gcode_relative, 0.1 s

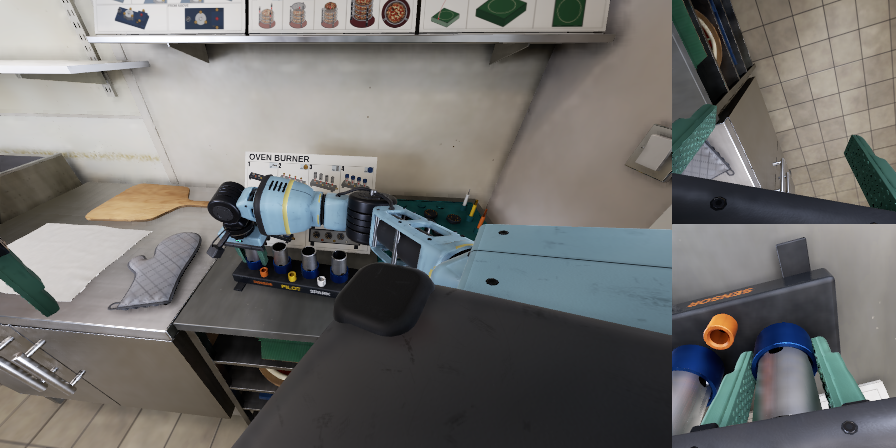R 591 -347 55, 7 -16 -99, 92 40 0, 47. L 431 31 340, 0 0 -100, 0 100 0, 110. Base. Head -55 36. Camera 120 -71 536, 46 -66 -59, -82 -57 0

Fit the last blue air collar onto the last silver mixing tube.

T1 G91 G1 X0.0 Y0.0 Z0.0 A0.0 B0.0 C0.0 S59.4
